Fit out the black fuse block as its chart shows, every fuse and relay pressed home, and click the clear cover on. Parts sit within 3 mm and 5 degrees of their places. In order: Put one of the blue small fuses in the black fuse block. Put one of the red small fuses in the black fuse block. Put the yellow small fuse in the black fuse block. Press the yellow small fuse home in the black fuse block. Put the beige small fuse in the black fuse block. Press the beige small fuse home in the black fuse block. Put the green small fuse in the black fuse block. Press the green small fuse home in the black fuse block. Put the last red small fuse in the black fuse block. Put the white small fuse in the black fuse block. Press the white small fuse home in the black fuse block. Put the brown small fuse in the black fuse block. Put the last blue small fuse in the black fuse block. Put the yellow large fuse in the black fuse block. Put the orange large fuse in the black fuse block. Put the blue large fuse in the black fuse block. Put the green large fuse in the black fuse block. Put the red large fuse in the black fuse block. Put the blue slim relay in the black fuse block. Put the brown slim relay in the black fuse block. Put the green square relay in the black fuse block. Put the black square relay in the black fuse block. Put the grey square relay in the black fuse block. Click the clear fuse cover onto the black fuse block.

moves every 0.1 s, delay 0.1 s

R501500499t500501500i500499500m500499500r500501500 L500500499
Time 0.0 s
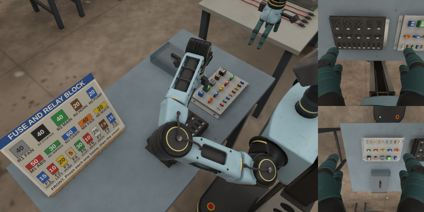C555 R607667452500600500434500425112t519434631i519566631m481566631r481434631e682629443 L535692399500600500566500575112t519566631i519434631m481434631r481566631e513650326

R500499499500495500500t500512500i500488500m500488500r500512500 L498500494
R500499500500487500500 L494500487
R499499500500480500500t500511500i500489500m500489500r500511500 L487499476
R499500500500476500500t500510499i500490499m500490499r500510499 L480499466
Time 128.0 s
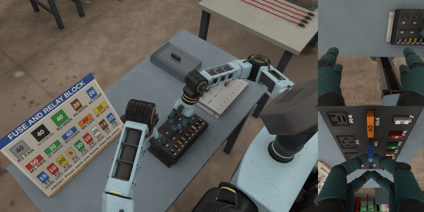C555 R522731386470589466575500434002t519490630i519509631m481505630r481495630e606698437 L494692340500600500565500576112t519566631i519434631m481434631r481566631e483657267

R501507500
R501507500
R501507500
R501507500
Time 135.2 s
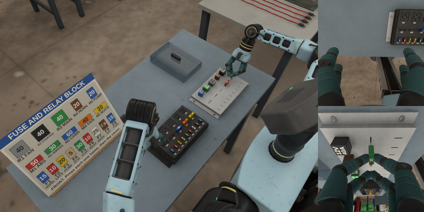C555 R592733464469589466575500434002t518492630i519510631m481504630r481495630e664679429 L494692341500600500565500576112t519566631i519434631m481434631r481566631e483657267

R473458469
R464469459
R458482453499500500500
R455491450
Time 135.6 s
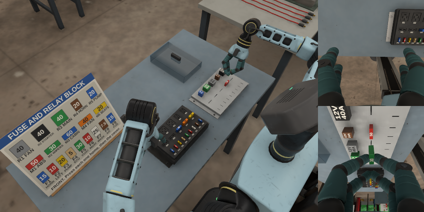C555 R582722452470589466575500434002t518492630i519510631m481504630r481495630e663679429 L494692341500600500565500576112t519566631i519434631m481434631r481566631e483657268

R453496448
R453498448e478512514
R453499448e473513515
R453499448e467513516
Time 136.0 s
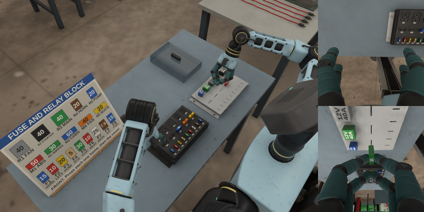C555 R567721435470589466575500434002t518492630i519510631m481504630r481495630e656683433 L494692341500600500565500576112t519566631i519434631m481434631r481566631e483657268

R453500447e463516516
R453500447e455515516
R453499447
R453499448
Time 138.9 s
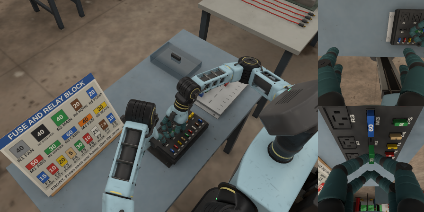C555 R515730378470589466575500434002t519492630i519510631m481504630r481495630e596697433 L494692340500600500565500576112t519566631i519434631m481434631r481566631e483657268

hold
R502501499
R502503499
R502505499
R501506499
R501506500
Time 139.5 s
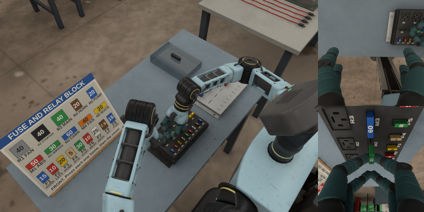C555 R515731378470589466575500434002t519492630i519510631m481504630r481495630e597697433 L494692340500600500565500576112t519566631i519434631m481434631r481566631e483657268

R501506500
R501507500
R501507500
R501508500
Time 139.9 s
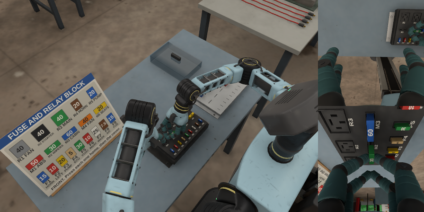C555 R515733378470589466575500434002t519492630i519510631m481504630r481495630e597698433 L494692340500600500565500576112t519566631i519434631m481434631r481566631e483657268

R501509500
R501509500
R501510500
hold
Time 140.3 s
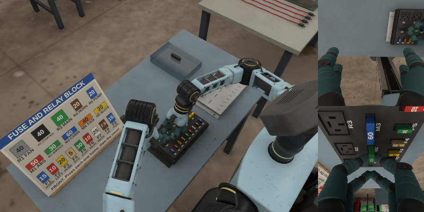C555 R515735378470589466575500434002t519492630i519510631m481504630r481495630e597699433 L494692340500600500565500576112t519566631i519434631m481434631r481566631e483657268

R501509500
hold
hold
R501503499t500515492i501474485m500477485r500523486
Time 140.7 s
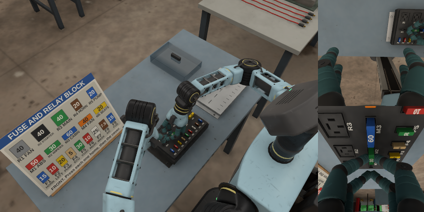C555 R515736378470589466575500434002t519492630i519510630m481504630r481495630e597699433 L494692340500600500565500576112t519566631i519434631m481434631r481566631e483657268

R501501499t500504498i500494497m500494497r500506497
R501500499t500499500i500502500m500502500r500498500
R501498499t500497500i500504500m500503500r500496500
R501493499t500494500i500506500m500508500r500492500
R502487499t500493500i500507500m500509500r500492500
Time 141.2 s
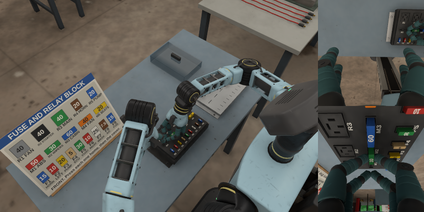C555 R515736378470589466575500434007t518489630i519512631m481507630r481492630e597699433 L493692341500600500565500576112t519566631i519434631m481434631r481566631e483657268

R503478501i500503501r500493501
R506472504t500498501m500505501
R516470516
R529471530
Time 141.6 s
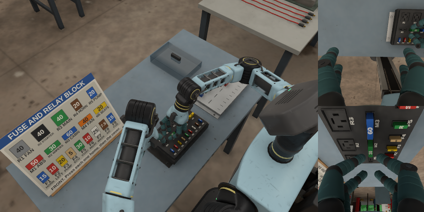C555 R516728379470589466575500434018t518483631i519517631m481515631r481484631e598696434 L493692340500600500565500576112t519566631i519434631m481434631r481566631e483657268

R540479542m500501500
R546488548
R549496551
R550499551
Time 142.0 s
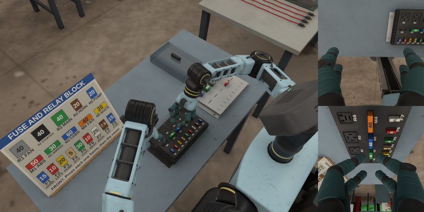C555 R526722390469589466575500434017t518483631i519517632m481516631r481484631e610694439 L494692340500600500565500576112t519566631i519434631m481434631r481566631e484657267

R550500552
R550500551
R550500552
R550500551
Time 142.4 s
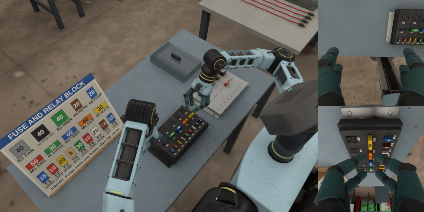C555 R542722407469589466575500434017t518483631i519517632m481517631r481484631e632691440 L494692340500600500565500576112t519566631i519434631m481434631r481566631e483657267

R550500552e552482486
R550500552e545480485
R550500552
R550500551
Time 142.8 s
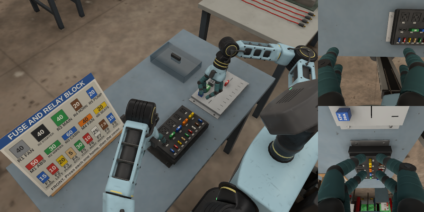C555 R560722427470589465575500434017t518483631i519517632m481517631r481484631e653684435 L494692341500600500565500576112t519566631i519434631m481434631r481566631e483657267

R550501551
R549504550
R547514548
R542526543
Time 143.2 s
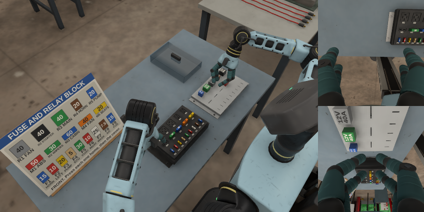C555 R575723444469589465575500434017t518483631i519517632m481517631r481484631e662680430 L494692341500600500565500576112t519566631i519434631m481434631r481566631e483657267

R532536532
R521540520
R511537510
R505530504
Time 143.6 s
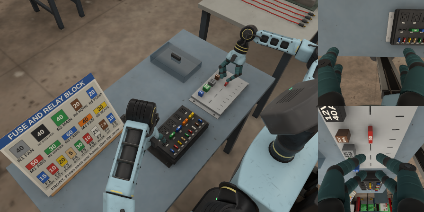C555 R585732455470589465575499434017t518483631i519517632m481517631r481484631e663679429 L494692341500600500565500576112t519566631i519434631m481434631r481566631e483657267

R502522501
R501515499
hold
hold
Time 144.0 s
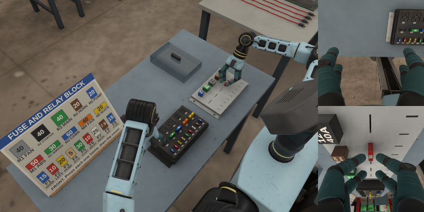C555 R586741456470589465575499434017t518483631i519517632m481517631r481484631e663681429 L494692341500600500565500576112t519566631i519434631m481434631r481566631e483657267

R500501499
hold
hold
hold
hold
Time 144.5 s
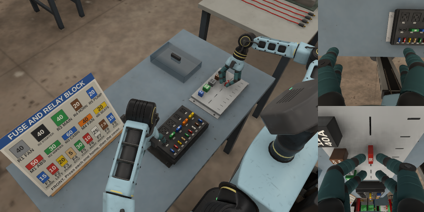C555 R586742456470589466575500434017t518483631i519517632m481517631r481484631e663681429 L494692341500600500565500576112t519566631i519434631m481434631r481566631e483657267

hold
R500499498
R499499497
hold
R500499498
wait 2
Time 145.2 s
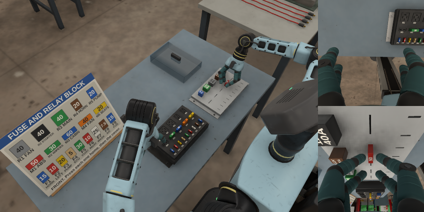C555 R586742456470589466575500434017t518483631i519517632m481517631r481484631e663681429 L494692341500600500565500576112t519566631i519434631m481434631r481566631e483657267

R501500499500500501500t500505500i500494500m500495500r500505500
hold
Rt500505500i500494500m500495500r500505500
R500500499t500506500i500494500m500495500r500505500
Rt500506500i500494500m500495500r500505500
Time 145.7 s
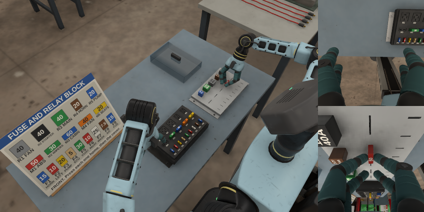C555 R586742456469589466575500434007t518488631i519512632m481512631r481488631e663681429 L494692341500600500565500576112t519566631i519434631m481434631r481566631e483657267

Rt500500499i500499499m500495500r500505500
Rt500499499m500495500r500505500
R500499499t500507497i500489495m500494497r500506497
R500494499t500518493i500475488m500481489r500519489
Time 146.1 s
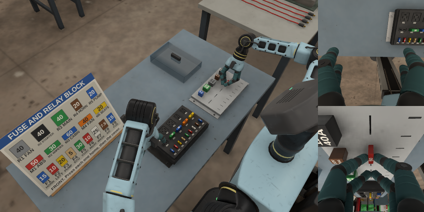C555 R586742456469589466575500434007t518488631i519511632m481507631r481493631e663681429 L494692341500600500565500576112t519566631i519434631m481434631r481566631e483657268

R500487499t500526486i500464477m500469478r500531478
R500479498t500527484i500461473m500467475r500533475
R498471496i500461472
R492461489
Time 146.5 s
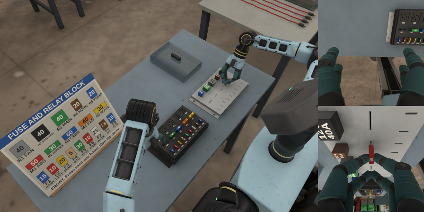C555 R585737455469589466575500434002t518492631i519510632m481505630r481495630e664680429 L494692341500600500565500576112t519566631i519434631m481434631r481566631e483657268

R484454481
R473458469
R464468460
R458481453
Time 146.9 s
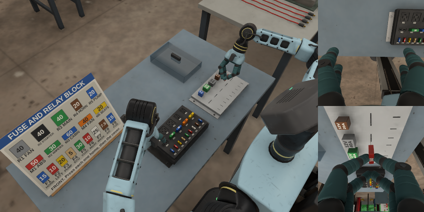C555 R578723447470589466575500434002t518492631i519510632m481505630r481495630e662680430 L494692341500600500565500576112t519566631i519434631m481434631r481566631e483657268

R455491451
R454496449
R454499449e468514516
R454499448e463514516
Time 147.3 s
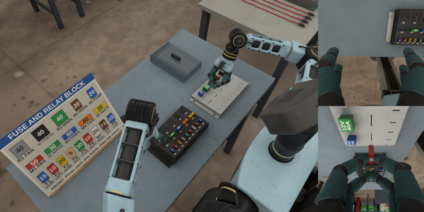C555 R565721433470589466575500434002t518492631i519510632m481505630r481495630e656683433 L494692341500600500565500576112t519566631i519434631m481434631r481566631e483657268

R454499448e458514515
R454499448e452515514
R454499448
R453500449
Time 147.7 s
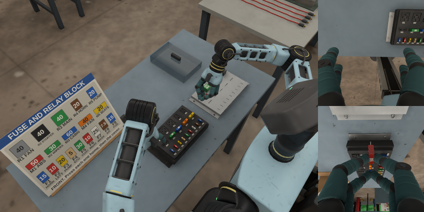C555 R548721414470589466575500434002t518492631i519510632m481505630r481495630e638689439 L494692341500600500565500576112t519566631i519434631m481434631r481566631e483657267

R453500448
R454500448
R454499448
R454499449
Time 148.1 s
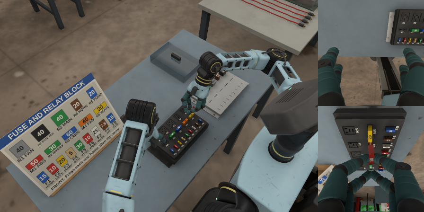C555 R534721399470589466575500434002t518492631i519510632m481505630r481495630e623692440 L494692341500600500565500576112t519566631i519434631m481434631r481566631e483657267

R454499449
R454500449
R455502449
R460506455
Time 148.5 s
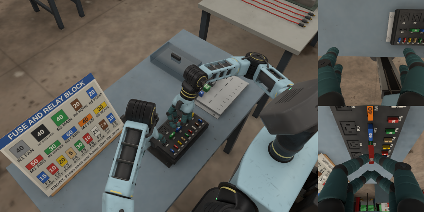C555 R517721380470589466575500434002t518492631i519510632m481505630r481495630e597694434 L494692340500600500565500576112t519566631i519434631m481434631r481566631e483657267

R468512463
R479517476
R488519486
R495518494
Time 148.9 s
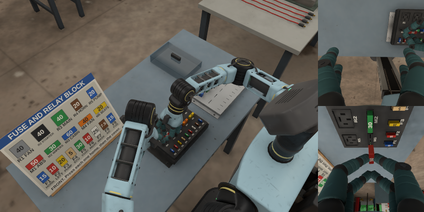C555 R508725370470589466575500434002t518492631i519510632m481505630r481495630e588695429 L493692340500600500565500576112t519566631i519434631m481434631r481566631e483657267

R499514498500500500500
R500509500
hold
hold
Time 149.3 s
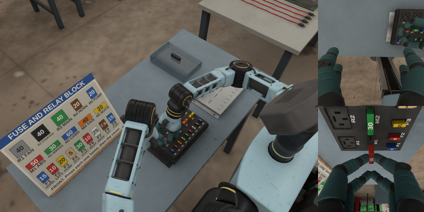C555 R507730369470589466575500434002t518492631i519510632m481505630r481495630e587697428 L494692340500600500565500576112t519566631i519434631m481434631r481566631e483657267

hold
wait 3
R503500501
hold
hold
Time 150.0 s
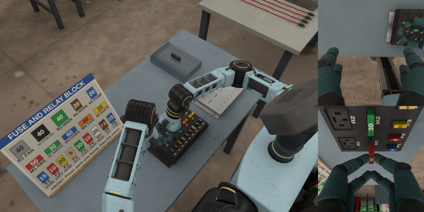C555 R507730369470589466575500434002t518492631i519510632m481505630r481495630e587697428 L493692340500600500565500576112t519566631i519434631m481434631r481566631e483657267

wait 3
R501500500
R501502500
R502504500
R502505500
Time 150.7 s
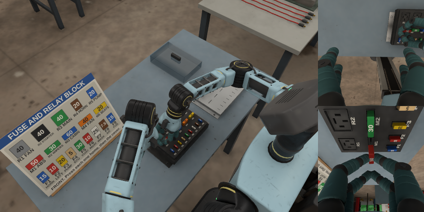C555 R508730369470589466575500434002t518492631i519510632m481505630r481495630e587697428 L493692340500600500565500576112t519566631i519434631m481434631r481566631e483657267

R502506500
R501507499
R501507499
R501507500
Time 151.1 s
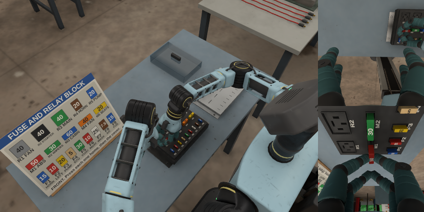C555 R508733369470589466575500434002t518492631i519510632m481505630r481495630e588698428 L493692340500600500565500576112t519566631i519434631m481434631r481566631e483657267

R501507500t500525485i500461471
R501508500
R501509500
R501510500
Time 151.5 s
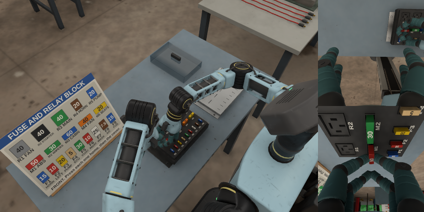C555 R508734369470589466575500434002t518492630i519510632m481505630r481495630e588699428 L494692340500600500565500576112t519566631i519434631m481434631r481566631e483657267

R501510500
hold
hold
hold
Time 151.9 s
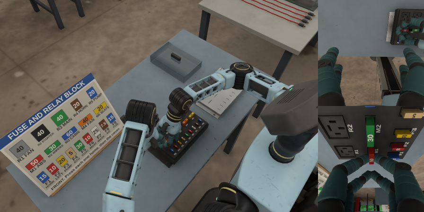C555 R508736369470589466575500434001t518492630i519510631m481505630r481495630e588699428 L494692340500600500565500576112t519566631i519434631m481434631r481566631e483657267

R501502500t501522488i500464475m500471479r500529479
R501500500t500511495i500482491m500486492r500514492
R501499500t500499500i500501500m500501500r500499500
R501498500t500497500i500503500m500503500r500497500
R502493499t500496500i500504500m500504500r500496500
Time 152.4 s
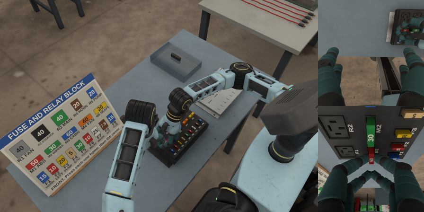C555 R508735370470589466575500434005t518490631i519511632m481507630r481494630e588699428 L493692340500600500565500576112t519566631i519434631m481434631r481566631e483657267

R502487499t500487500i500512499m500513500r500487500
R503479501t500485500i500513499m500515501r500485501
R506474506t500490500i500509499r500487501
R515473521i500504500
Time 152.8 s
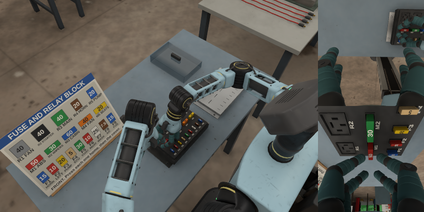C555 R508731370470589466575500434028t518477631i519522631m481518631r481482631e588697429 L493692340500600500565500576112t519566631i519434631m481434631r481566631e483657267

R525477536r500496500
R533485549m500502500
R538492555
R539497558
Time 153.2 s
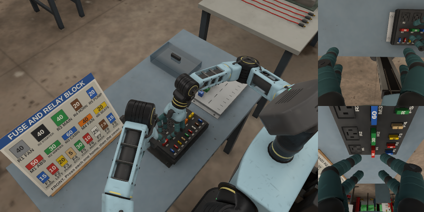C555 R514724379470589466575500434032t518476631i519524631m481523631r481477631e596695433 L493692340500600500565500576112t519566631i519434631m481434631r481566631e483657267

R540499559
R540500559
R540500559
R540500559
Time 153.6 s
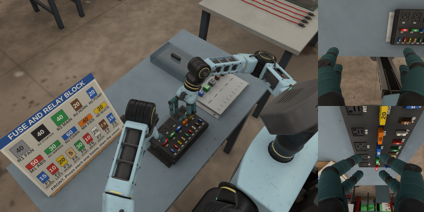C555 R526723399470589465575500434032t518476631i519524631m481524631r481476631e614694439 L494692340500600500565500576112t519566631i519434631m481434631r481566631e483657267

R540500559
R540501559
R539502558
R538508556
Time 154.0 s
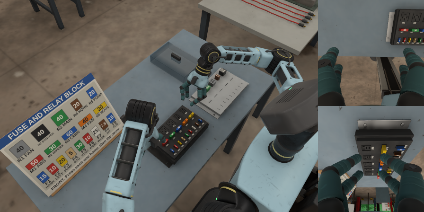C555 R540724421470589465575500434032t518476631i519524631m481524631r481476631e633691440 L494692341500600500565500576112t519566631i519434631m481434631r481566631e483657267

R535517551
R527528538
R517535524
R509534511
